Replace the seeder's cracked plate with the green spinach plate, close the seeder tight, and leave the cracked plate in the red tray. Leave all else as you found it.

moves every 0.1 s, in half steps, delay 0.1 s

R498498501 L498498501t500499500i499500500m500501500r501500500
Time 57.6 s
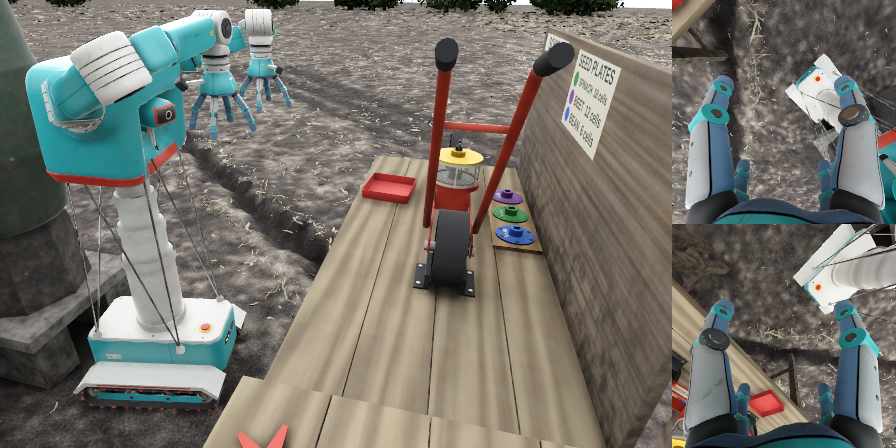C528 R432571503500600500504500600126t500427623i572500623m500572623r428500623e407529436 L446573572500600500498500400126t500573623i573500623m500427623r427500623e431530642

R493498487 L496484499t500491500i491500500m500509500r509500500
R487498469 L490464497t500488500i488500500m500512500r512500500
R479496446 L475452490t500489500i489500500m500511500r511500500
R473496429 L457452481t500492500i489500500m500511500r511500500
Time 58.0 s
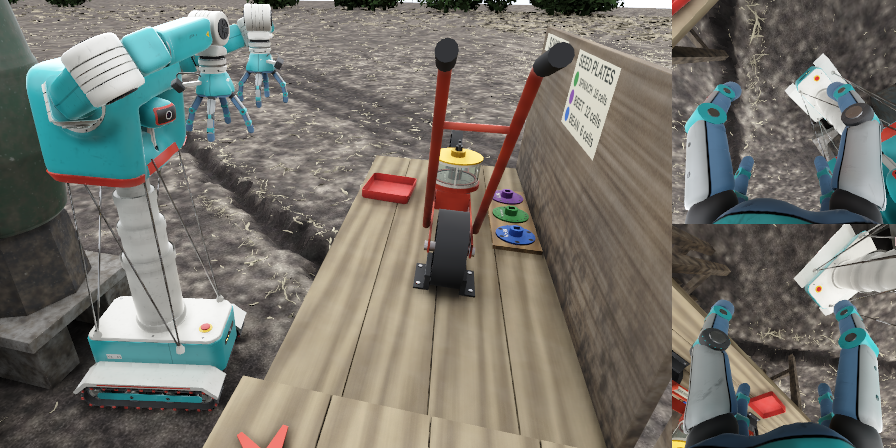C528 R430571497499600500504500600126t500427623i572500623m500572623r428500623e401529431 L444568571500600500498500400109t500561623i561500624m500439624r439500623e430527641

R469498420499500498500 L450464480t500494500i489500500m500511500r511500500
R467498414 L455480482t500495500i489500500m500511500r511500500
R467498418 L470492487t500495500i489500500m500511500r511500500
R471498423 Lt500494500i490500500m500510500r510500500
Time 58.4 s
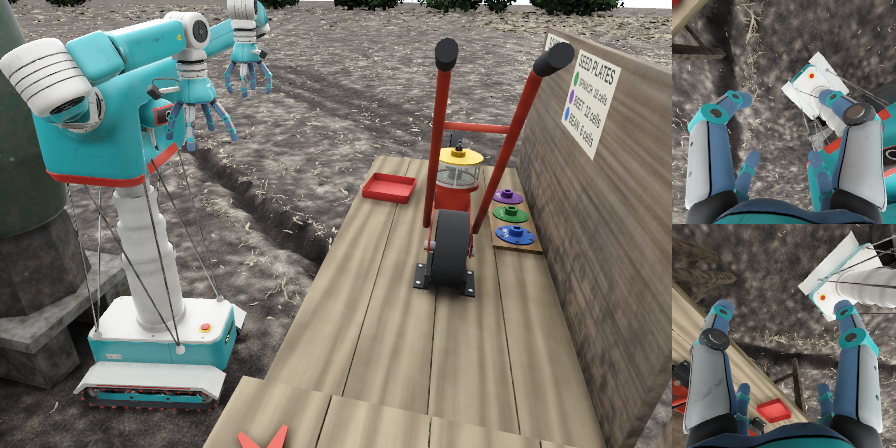C528 R423572479500600500504500600126t500427623i572500623m500572623r428500623e383530420 L435563568500600500498500400090t500554624i549500623m500451624r451500623e429523638

R475498437 Lt500492500i496500500m500504500r504500500
R481496454 Lt500491500i496500500m500504500r504500500
R489496474 Lt500495500i499500500m500501500r501500500
R496498489 Lt500494499i483500497m500517497r517500497
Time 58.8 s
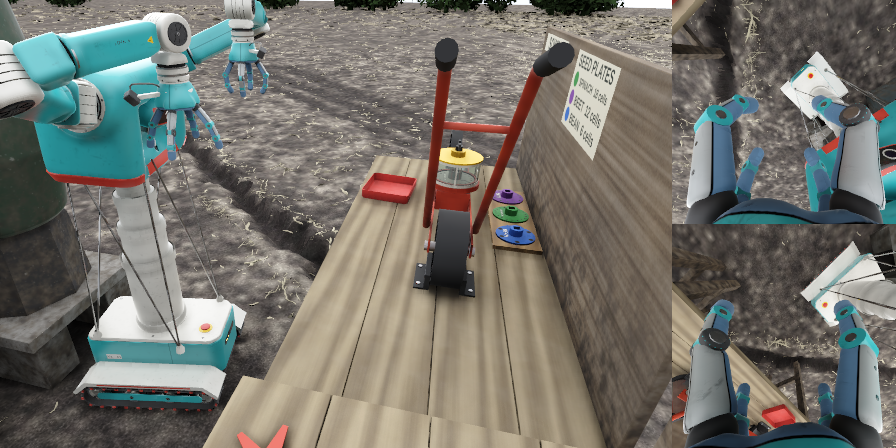C528 R419571468500600500504500600126t500427623i572500623m500572623r428500623e371530416 L435563567500600500498500400075t500545624i544500624m500456624r456500624e429523638

R499498498 Lt500497500i498500500m500502500r502500500
Lt500488498i485500497m500515497r515500497
Lt500499500i506500501m500494501r494500501
hold
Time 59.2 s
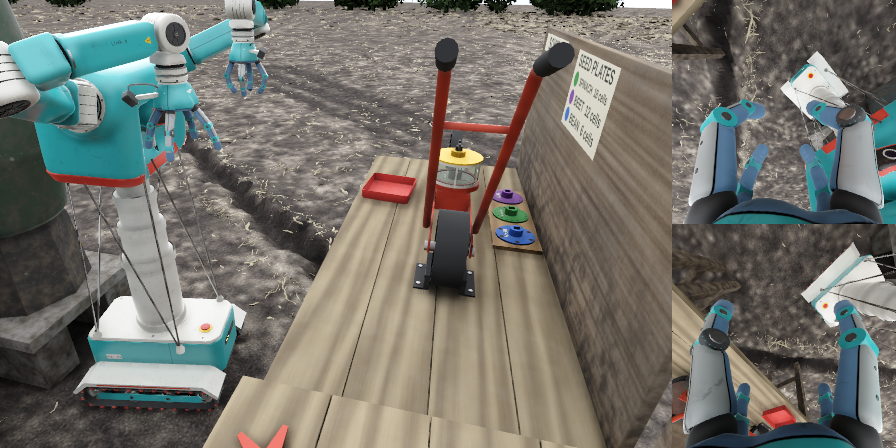C528 R419571468500600500504500600126t500427623i572500623m500572623r428500623e371530416 L435563567500600500498500400056t500537622i533500622m500467622r467500622e429523638

hold
R498496501 L496494499
hold
R498496501
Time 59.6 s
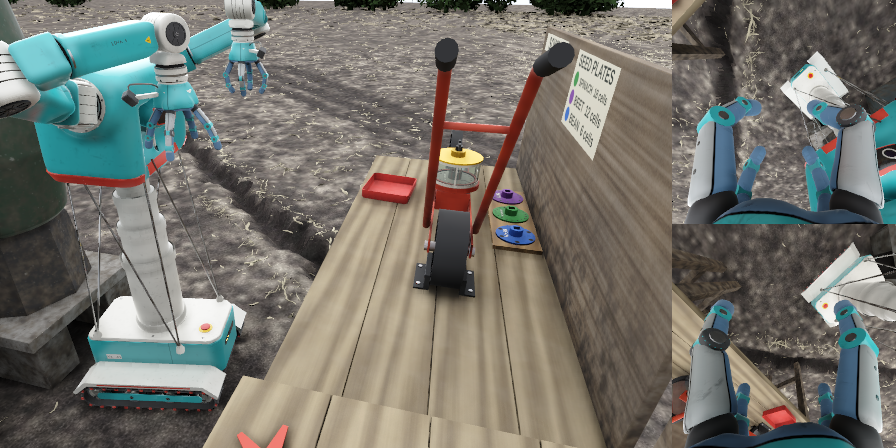C528 R419571468500600500504500600126t500427623i572500623m500572623r428500623e371530416 L435563567500600500498500400069t500541623i541500623m500459623r459500623e429523638

R498496501
hold
B501500499
B509500496
B523500490
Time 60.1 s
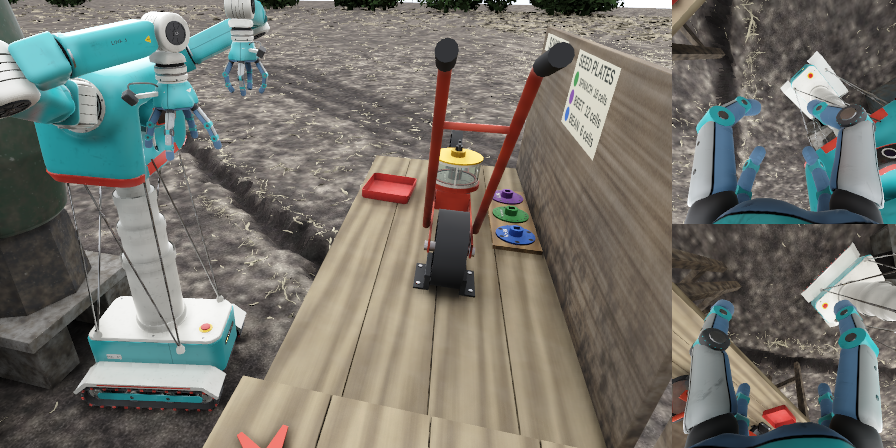C528 R420571468501600500504500600126t500427623i572500623m500572623r428500623e373530416 L436562567501600500498500400069t500541623i541500623m500459623r459500623e431523638

B537499482
B547499476
B554499473
B556498475
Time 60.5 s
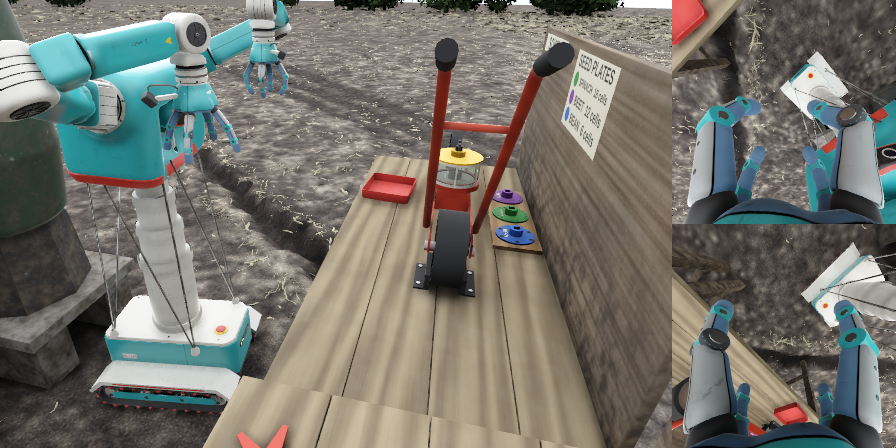C528 R434571462500600500510500599126t500427623i572500623m500572623r428500623e383530414 L456563561500600500491500400069t500541623i541500623m500459623r459500623e455523631

R497498499 B555497478
B548497484
B537496492
B522495502
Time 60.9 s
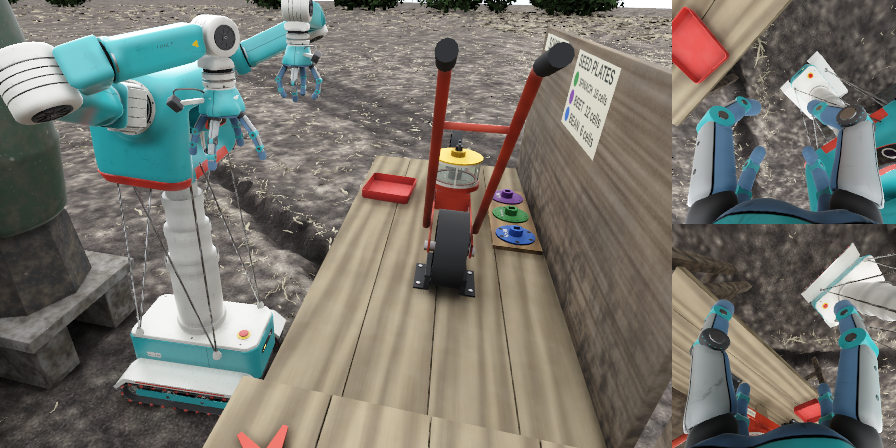C528 R447572455500600500518500598126t500427623i572500623m500572623r428500623e391530411 L477563551500600500483500401069t500541623i541500623m500459623r459500623e481523622

hold
B502495511
R497496503 B502496502
B502496500
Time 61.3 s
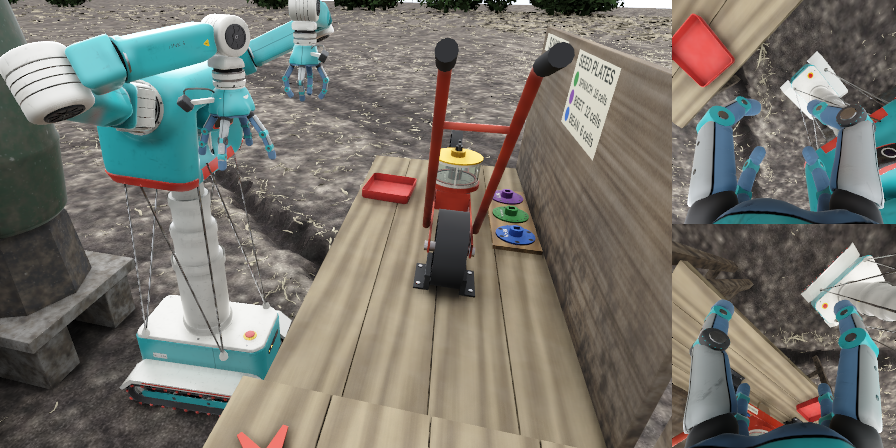C528 R450571456500600500517500599126t500427623i572500623m500572623r428500623e396530410 L479562552500600500485500401069t500541623i541500623m500459623r459500623e482523623

B503496499
B504496498
B504496497
B505496496
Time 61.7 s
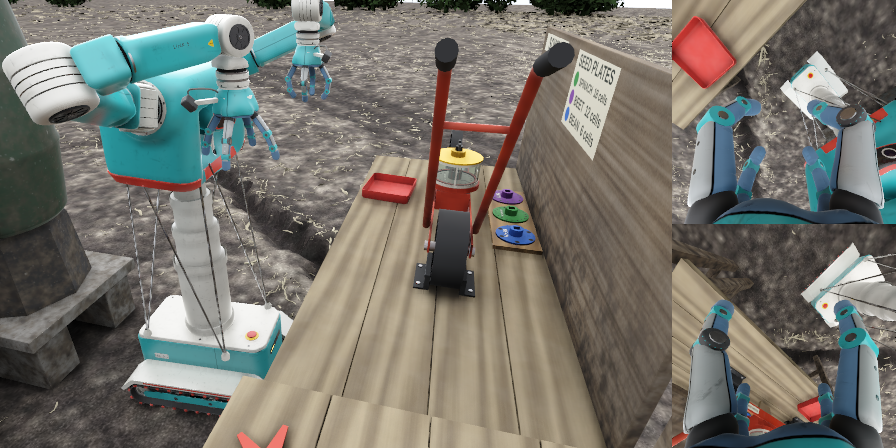C528 R452571455500600500517500599126t500427623i572500623m500572623r428500623e397530410 L481563552500600500485500401069t500541623i541500623m500459623r459500623e484523623

B506496495
B507495496
B508495497
B509495498
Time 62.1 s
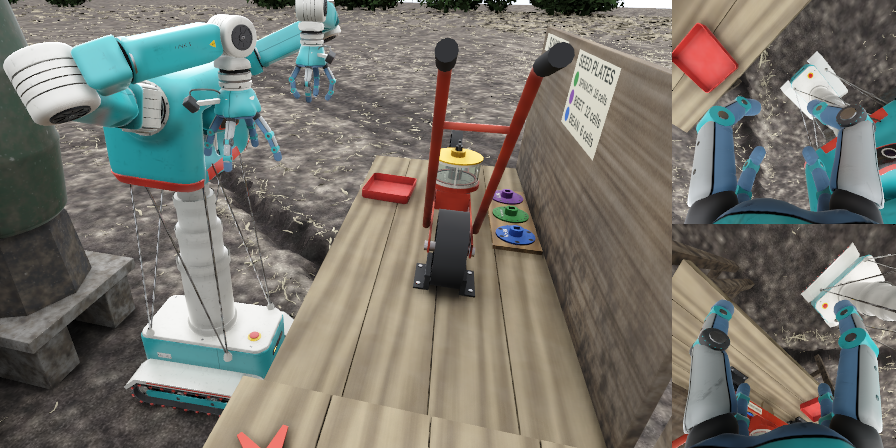C528 R453571454500600500519500598126t500427623i572500623m500572623r428500623e398530410 L484563550500600500483500401069t500541623i541500623m500459623r459500623e489523620

B509495499
B509494499
B510494498
B510494498
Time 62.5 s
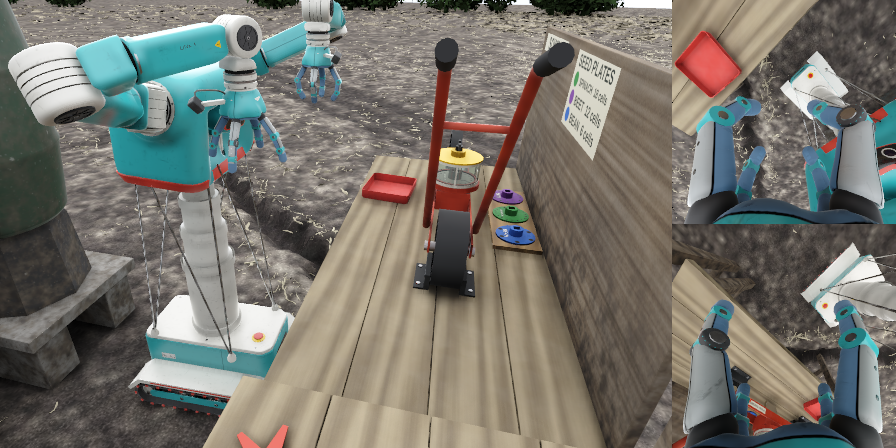C528 R456571452500600500520500598126t500427623i572500623m500572623r428500623e400530409 L488563548500600500481500402069t500541623i541500623m500459623r459500623e494523618

B510494500
B511494500
B511493499
B510493500
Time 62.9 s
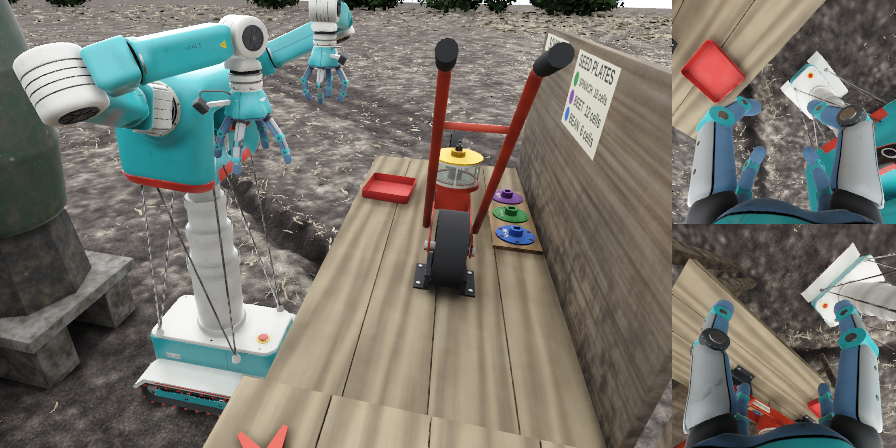C528 R459571451500600500522500598126t500427623i572500623m500572623r428500623e402530408 L493563546500600500480500402069t500541623i541500623m500459623r459500623e500523616

B510493501
B510493501
B510493501
B510493500
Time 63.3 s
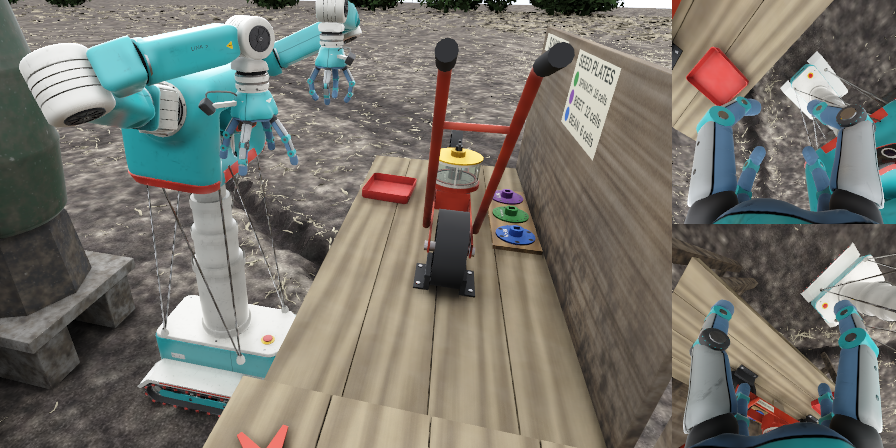C528 R462571449500600500523500597126t500427623i572500623m500572623r428500623e405530407 L497563544500600500479500402069t500541623i541500623m500459623r459500623e505523614

B509492501
B509492501
B508492501
B508492501
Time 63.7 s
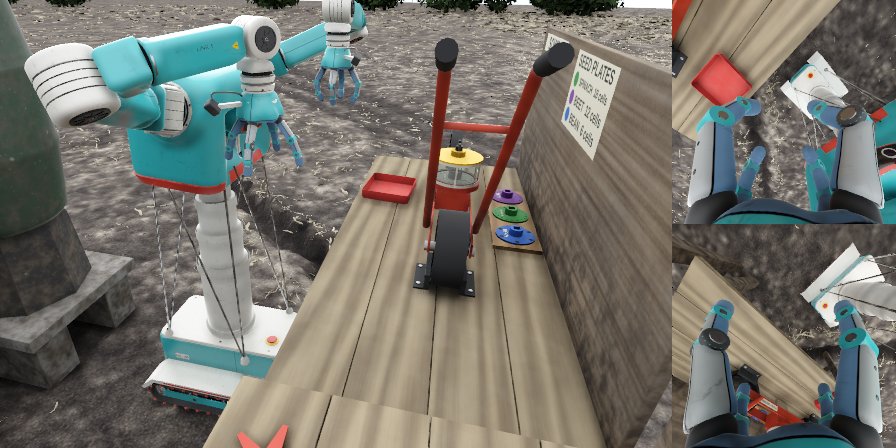C528 R465571448500600500524500597126t500427623i572500623m500572623r428500623e407530407 L501563542500600500478500403069t500541623i541500623m500459623r459500623e509523612

B507492501
B506492501
B505492501
B504492500
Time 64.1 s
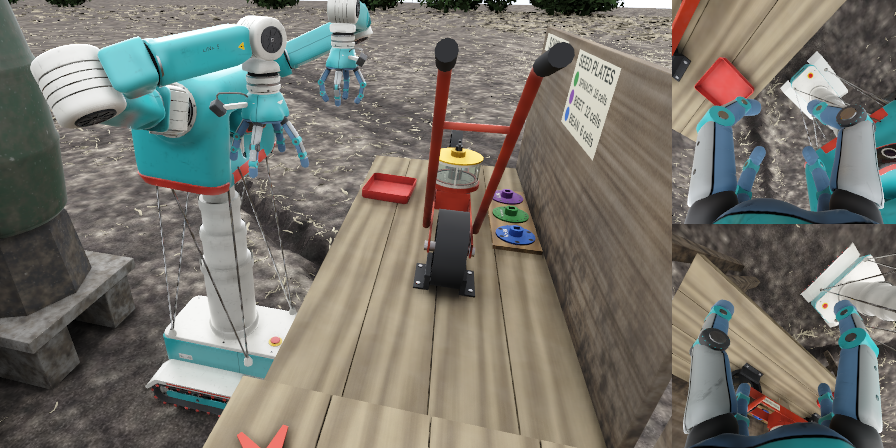C528 R468571447500600500524500597126t500427623i572500623m500572623r428500623e410530406 L503563541500600500477500403069t500541623i541500623m500459623r459500623e512523611

B504492500
hold
B502492499
hold
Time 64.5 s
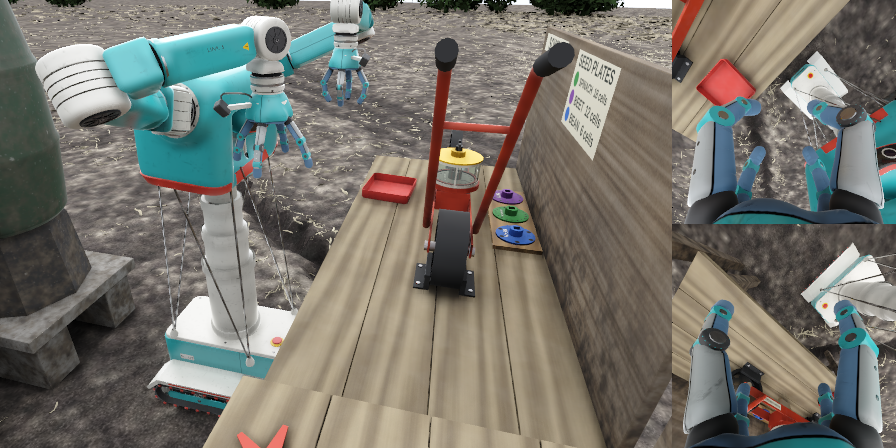C528 R469571447500600500524500597126t500427623i572500623m500572623r428500623e411530406 L505563541500600500477500403069t500541623i541500623m500459623r459500623e513523611

hold
hold
B500500500
hold
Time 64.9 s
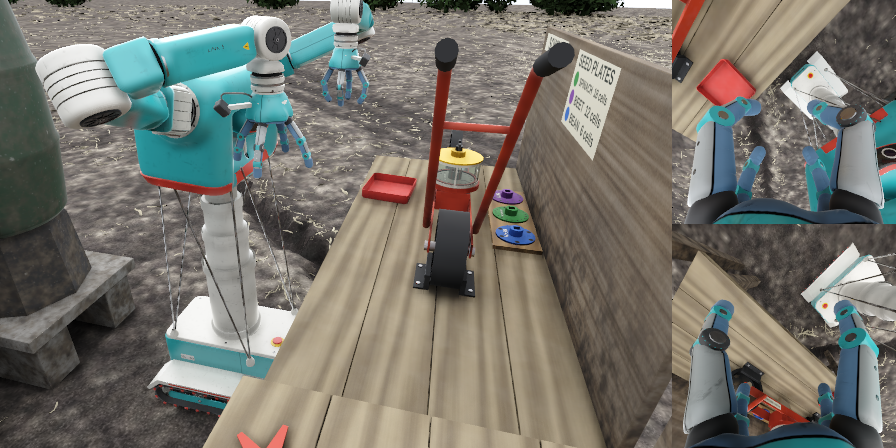C528 R469571447500600500524500597126t500427623i572500623m500572623r428500623e411530406 L505563541500600500477500403069t500541623i541500623m500459623r459500623e514523611

hold
hold
hold
hold
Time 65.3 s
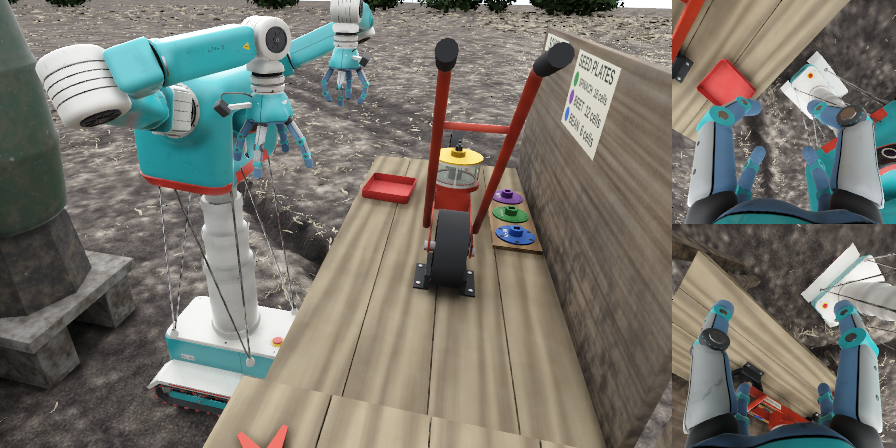C528 R469571447500600500524500597126t500427623i572500623m500572623r428500623e411530406 L505563541500600500477500403069t500541623i541500623m500459623r459500623e514523611

hold
hold
hold
hold
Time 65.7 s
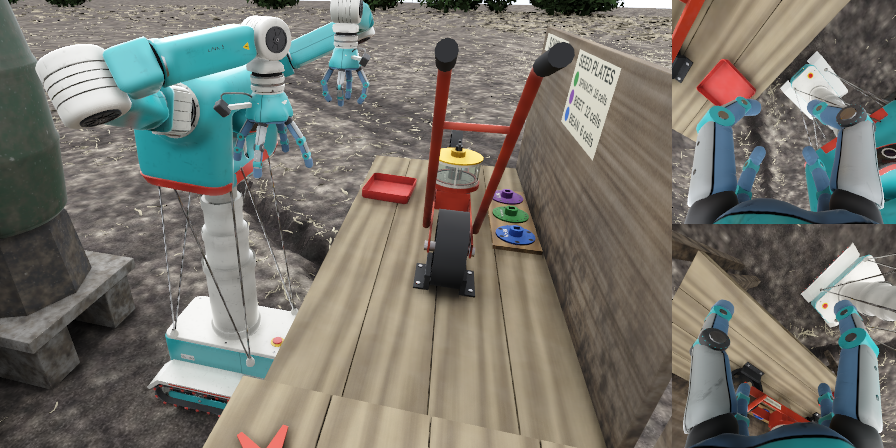C528 R469571447500600500524500597126t500427623i572500623m500572623r428500623e411530406 L505563541500600500477500403069t500541623i541500623m500459623r459500623e514523611

hold
hold
hold
hold
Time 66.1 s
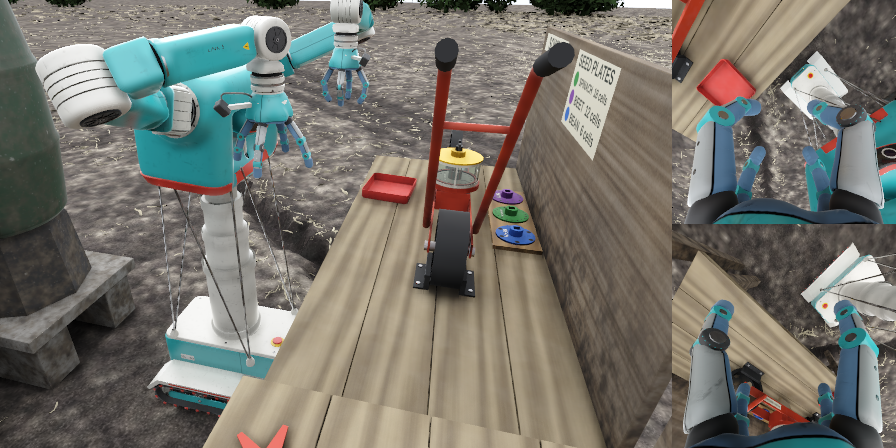C528 R469571447500600500524500597126t500427623i572500623m500572623r428500623e411530406 L505563541500600500477500403069t500541623i541500623m500459623r459500623e514523611

hold
hold
B500500498
B500500494
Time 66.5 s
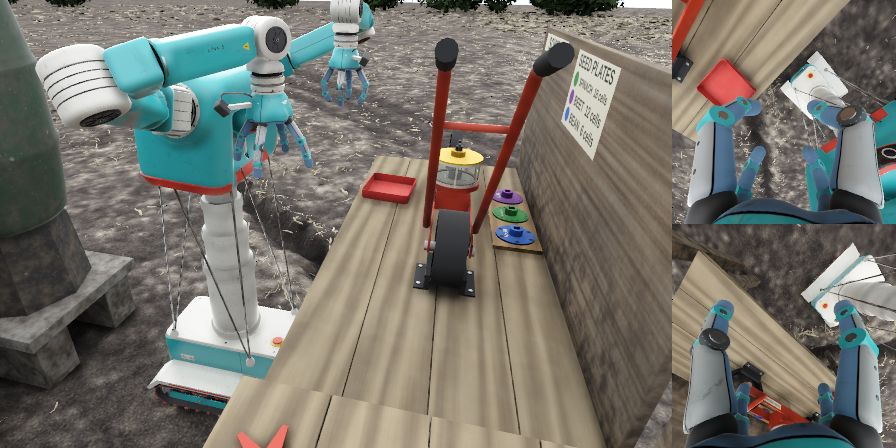C528 R469571447500600500524500597126t500427623i572500623m500572623r428500623e411530406 L505563541500600500477500403069t500541623i541500623m500459623r459500623e514523611

B500500489
B500500486
B500499488
hold
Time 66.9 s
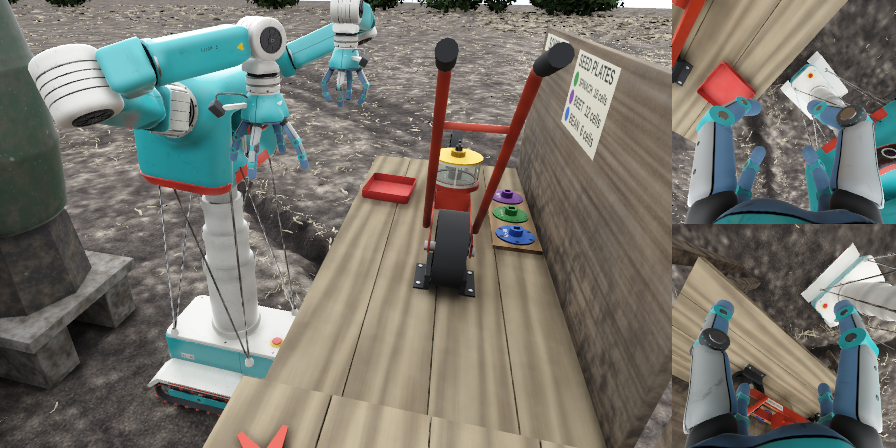C528 R466571446500600500527500596126t500427623i572500623m500572623r428500623e407530406 L504563539500600500475500403069t500541623i541500623m500459623r459500623e515523609

hold
hold
hold
hold
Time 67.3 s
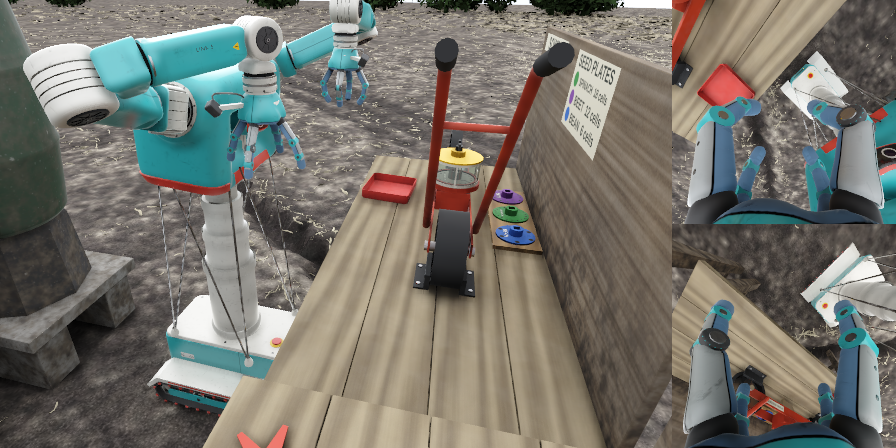C528 R466571445500600500527500596126t500427623i572500623m500572623r428500623e407530406 L504563538500600500474500403069t500541623i541500623m500459623r459500623e516523608

B500500500
hold
hold
hold
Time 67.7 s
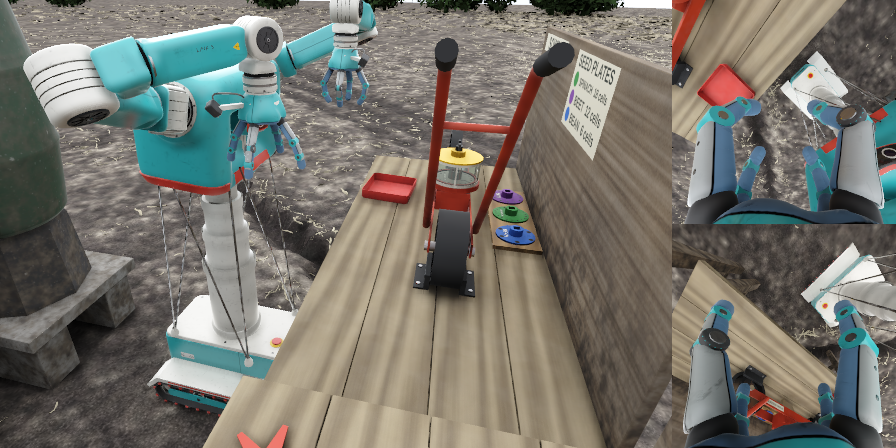C528 R466571445500600500527500596126t500427623i572500623m500572623r428500623e407530406 L504563538500600500474500403069t500541623i541500623m500459623r459500623e516523608

hold
hold
hold
hold
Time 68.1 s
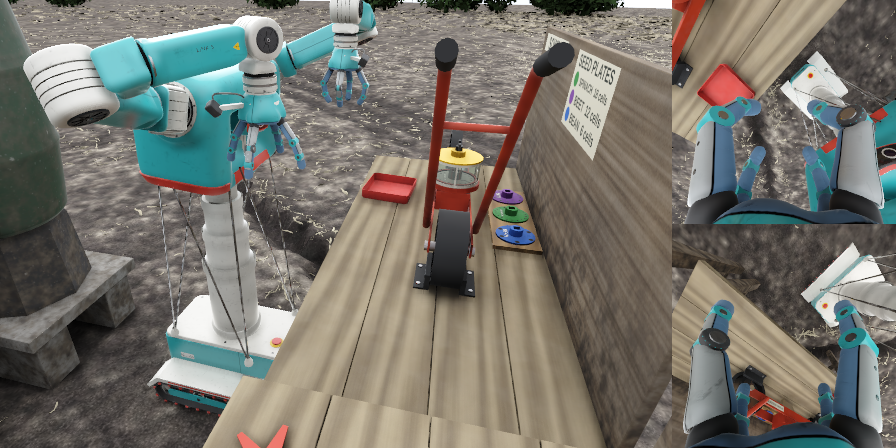C528 R466571445500600500527500596126t500427623i572500623m500572623r428500623e407530406 L504563538500600500474500403069t500541623i541500623m500459623r459500623e516523608

hold
hold
hold
hold
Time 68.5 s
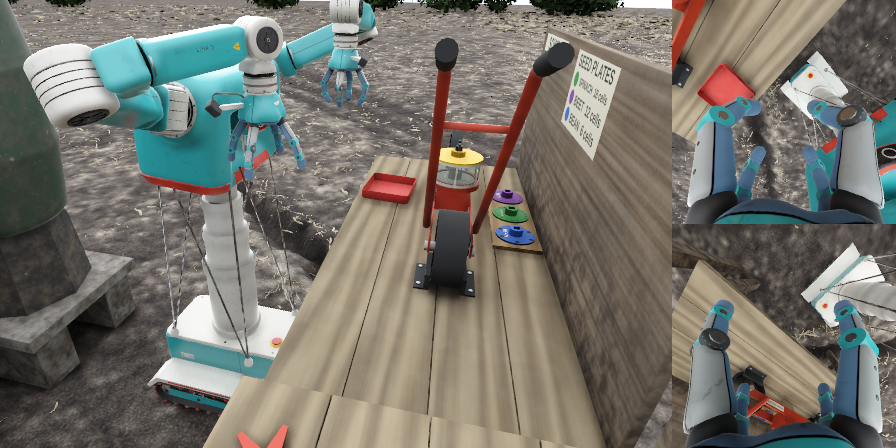C528 R466571445500600500527500596126t500427623i572500623m500572623r428500623e407530406 L504563538500600500474500403069t500541623i541500623m500459623r459500623e516523608

hold
hold
hold
B499500499
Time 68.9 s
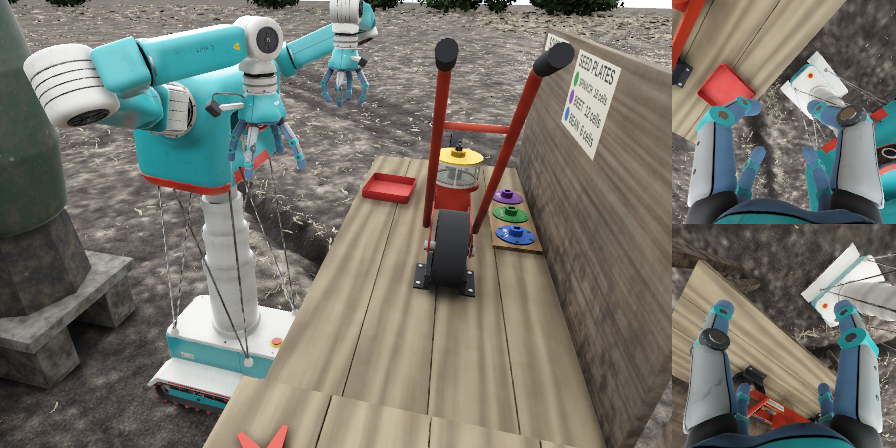C528 R466571445500600500527500596126t500427623i572500623m500572623r428500623e407530406 L504563538500600500474500403069t500541623i541500623m500459623r459500623e516523608

B495500492
B489500479
L494496500 B483500464
R492496501 B476500451
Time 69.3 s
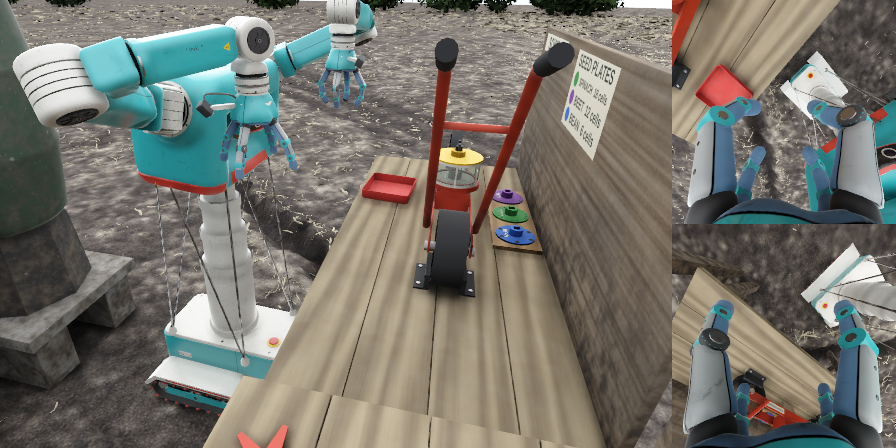C528 R458571445500600500531500595126t500427623i572500623m500572623r428500623e396530408 L500563536500600500470500405069t500541623i541500623m500459623r459500623e514523606

B470500437
B466499423
R496498499 L497498499 B463499413
B460498404
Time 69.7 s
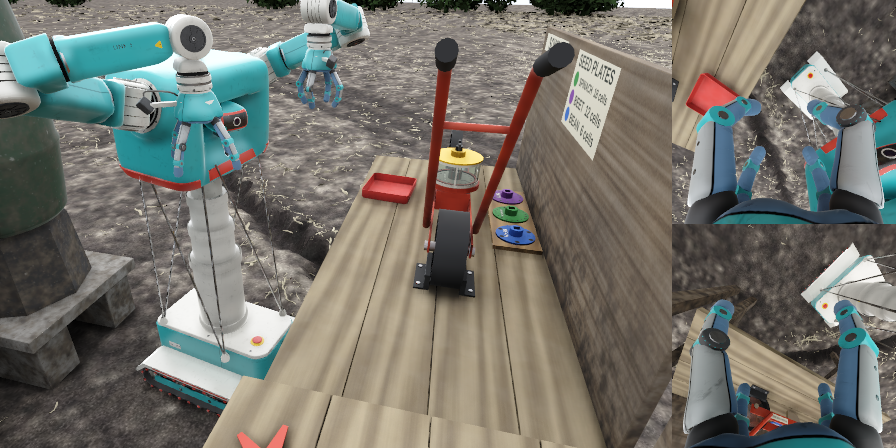C528 R428571446500600500545500589126t500427623i572500623m500572623r428500623e362530419 L484563530500600500456500410069t500541623i541500623m500459623r459500623e508523596

L497498499 B459497399
R498496501 L498496501 B460495399
B462494400
B465493404
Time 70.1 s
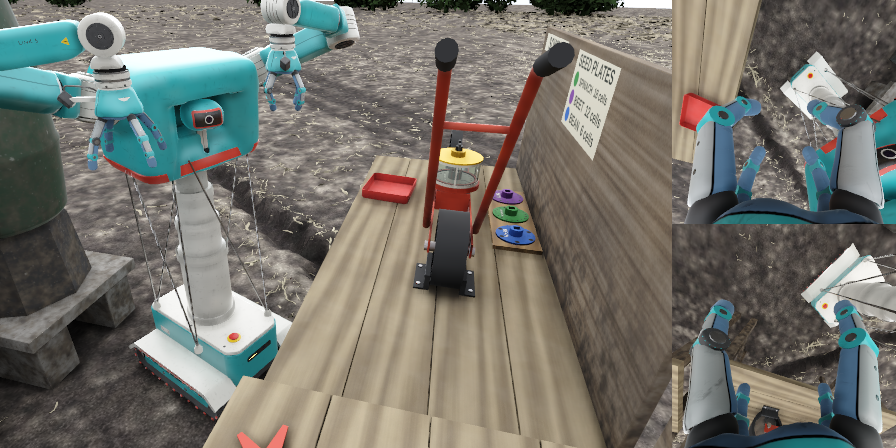C528 R390571453500600500563500578126t500427623i572500623m500572623r428500623e320530440 L462562523500600500439500421069t500541623i541500623m500459623r459500623e499523583

B469491411
B475490420
B482489431
R504500499 B488488442
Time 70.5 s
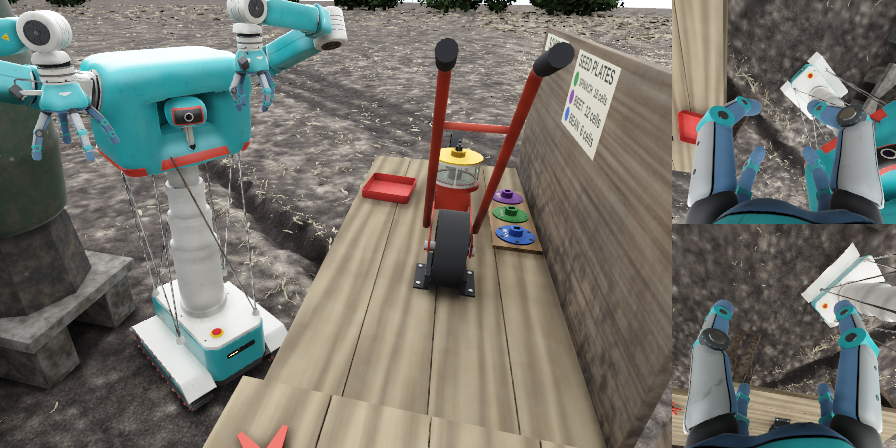C528 R364571461500600500574500567126t500427623i572500623m500572623r428500623e293530460 L446562520500600500427500431069t500541623i541500623m500459623r459500623e492523573

R502498499 B495487459
R504498499 L503498501 B504486477
B517485493
R503500497 L504500499 B531486513
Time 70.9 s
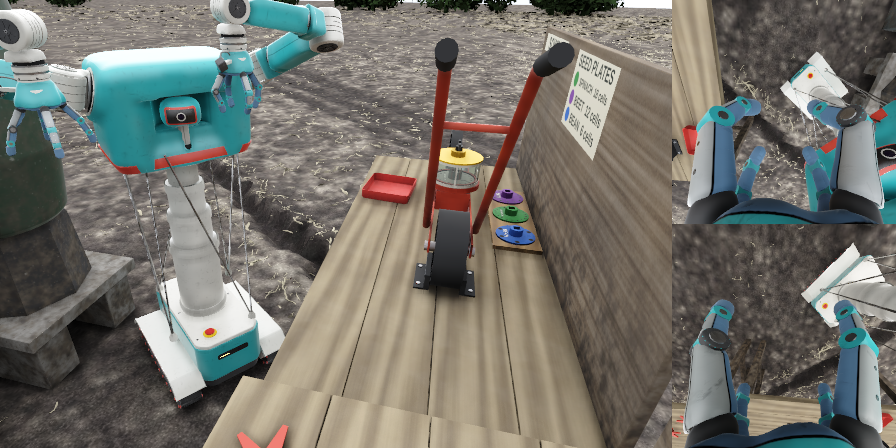C528 R352571463500600499581500559126t500427623i572500623m500572623r428500623e282530468 L440562512501600500420500440069t500541623i541500623m500459623r459500623e492523560

B543487527
R508498497 B551488530
B558490533
B562491536
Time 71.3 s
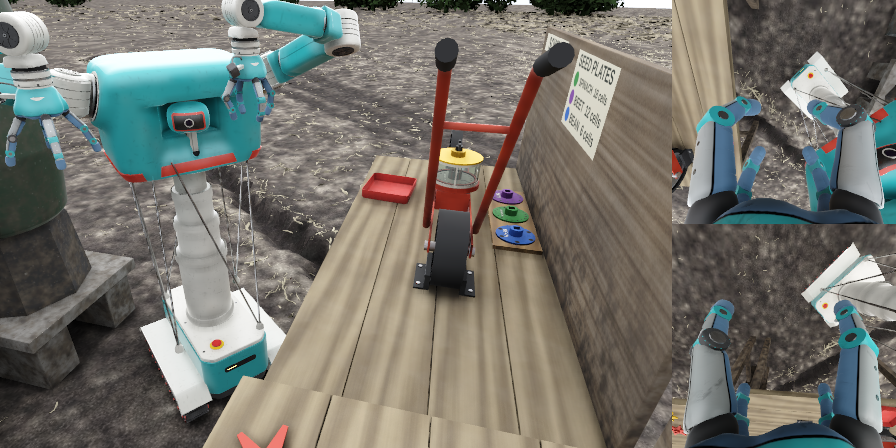C528 R367571445500600500580500560126t500427623i572500623m500572623r428500623e296530450 L454563495500600500421500439069t500541623i541500623m500459623r459500623e505523544

B562493537
B558495536
B551496535
B542497534
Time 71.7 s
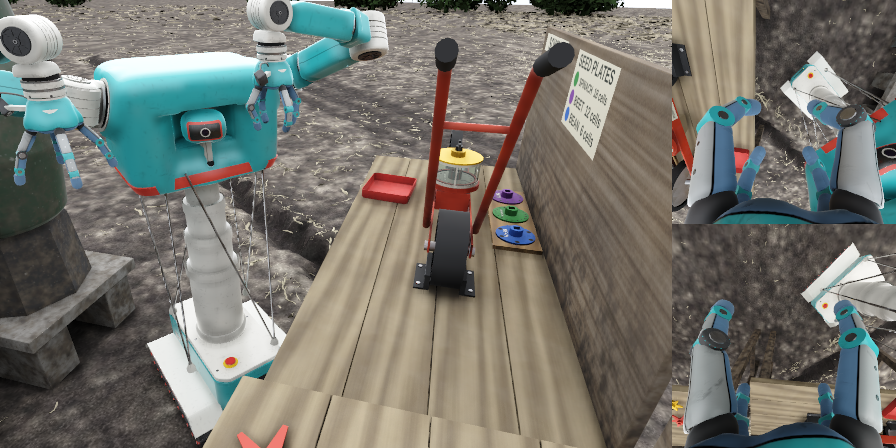C528 R384571425500600500579500562126t500427623i572500623m500572623r428500623e313530429 L470563478500600500422500437069t500541623i541500623m500459623r459500623e520523528

B530497530
B516498526
hold
hold
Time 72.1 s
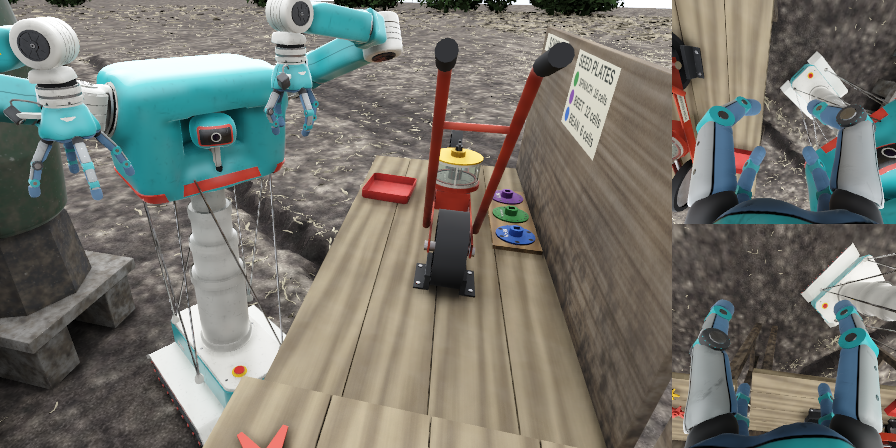C528 R394571418500600500575500566126t500427623i572500623m500572623r428500623e323530418 L477563475500600500426500433069t500541623i541500623m500459623r459500623e524523528

hold
hold
hold
hold
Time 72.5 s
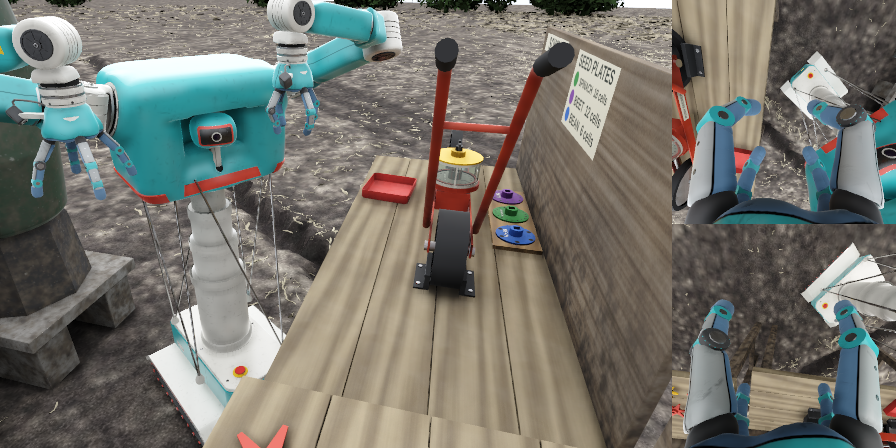C528 R395571418500600500575500566126t500427623i572500623m500572623r428500623e323530417 L478563475500600500426500433069t500541623i541500623m500459623r459500623e525523528

hold
hold
hold
hold
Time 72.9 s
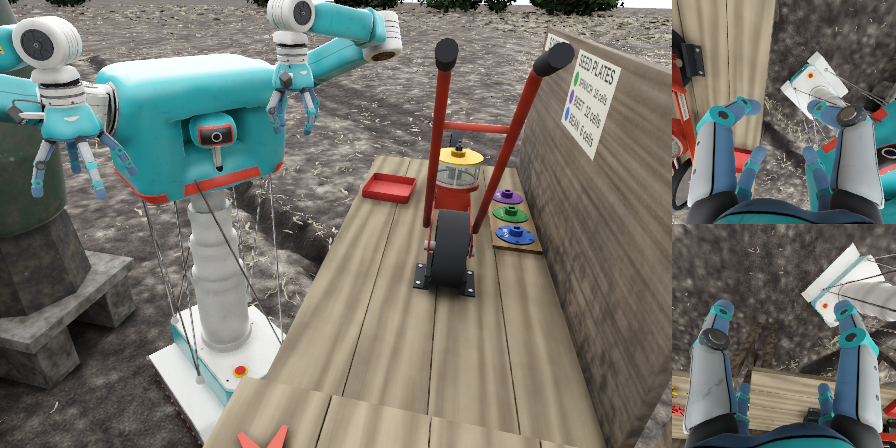C528 R395571418500600500575500566126t500427623i572500623m500572623r428500623e324530417 L478563475500600500426500433069t500541623i541500623m500459623r459500623e525523528

L508498499
L526500495500502500500e506496511
L548502491502504499500e512494521
L571502490503504501500e516494528
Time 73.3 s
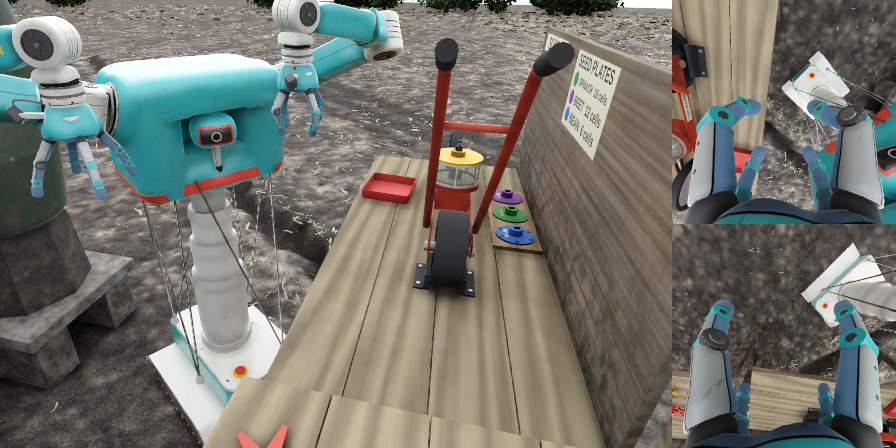C528 R395571418500600500575500566126t500427623i572500623m500572623r428500623e324530417 L483563474501600501425501434069t500541623i541500623m500459623r459500623e526522530

L593504492503506501500e522496537
L616506497503506501500e523492547
L633506503501508502500e523490553
L648506517498508501500e525492559
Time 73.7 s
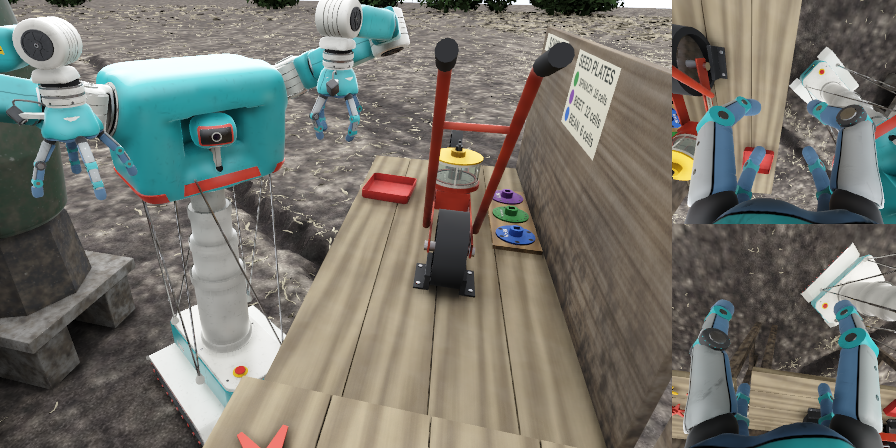C528 R394571418500600500575500566126t500427623i572500623m500572623r428500623e323530417 L507565473499600503422501438069t500541623i541500623m500459623r459500623e531521539

L658506533498508501500e525494563
L666506549498508501500e522496567
L663506565497508499500e519498565
L655508578497508499500e515500567
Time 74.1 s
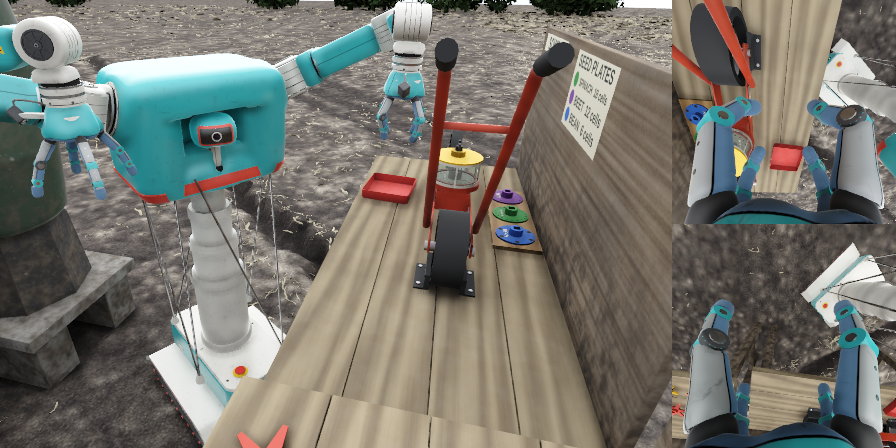C528 R395571418500600500575500566126t500427623i572500623m500572623r428500623e323530417 L542567483498600502419500442069t500541623i541500623m500459623r459500623e536520554

L642506587497508499500e512500564
L623506590497508497500e510502558
L603506586497506497500e507502550
L583506577499506496500e504502541
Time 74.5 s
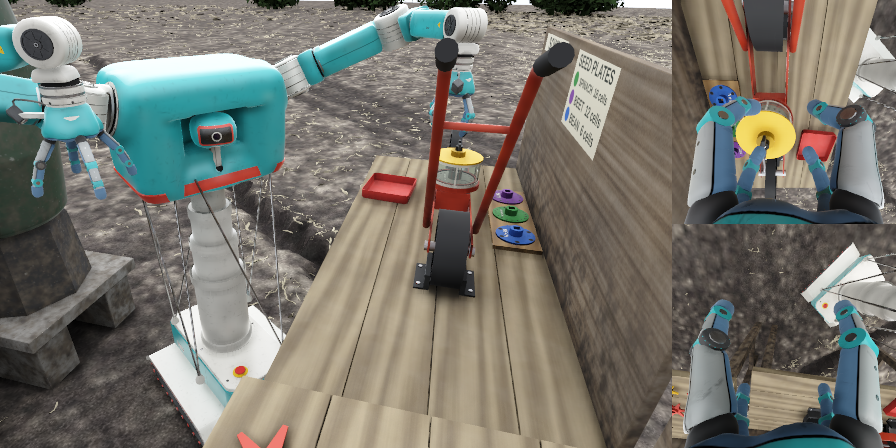C528 R395571418500600500575500566126t500427623i572500623m500572623r428500623e323530417 L570569501499600500416499446069t500541623i541500623m500459623r459500623e538520566

L558502560e502502529
L533500539e500502519
L516500520
hold
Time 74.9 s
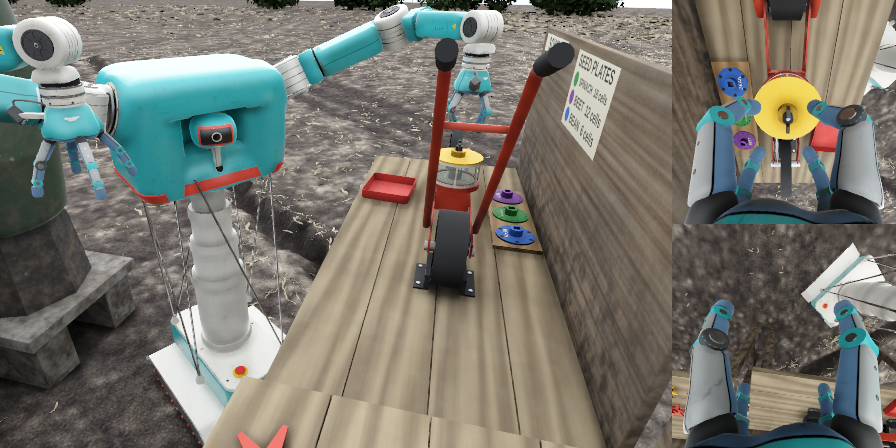C528 R395571418500600500575500566126t500427623i572500623m500572623r428500623e323530417 L579570511500600500415500448069t500541623i541500623m500459623r459500623e538521571

hold
hold
hold
L498498501
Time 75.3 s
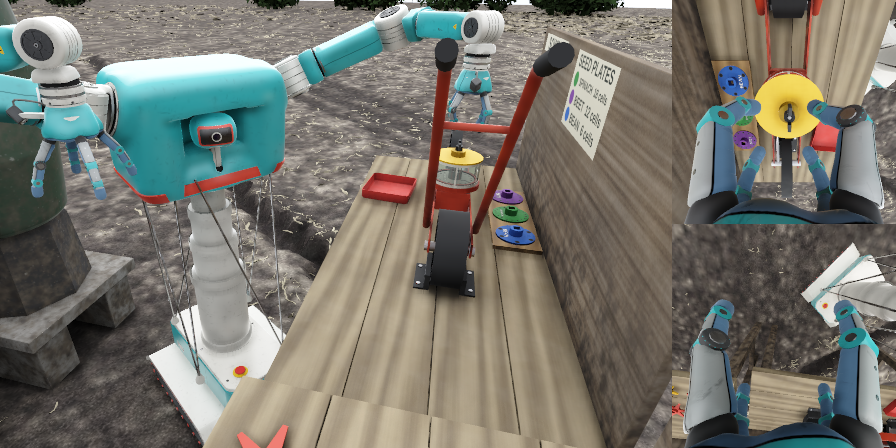C528 R395571418500600500575500566126t500427623i572500623m500572623r428500623e324530417 L579570511500600500415500448069t500541623i541500623m500459623r459500623e538521571

L498500501
hold
hold
hold
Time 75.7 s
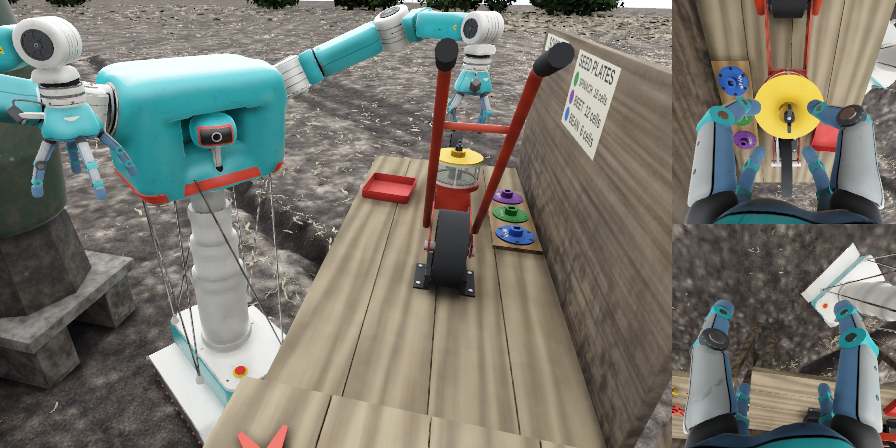C528 R395571418500600500575500566126t500427623i572500623m500572623r428500623e324530417 L579571511500600500415500448069t500541623i541500623m500459623r459500623e538521571

L484498514
L468500530
L456506543
L451516547
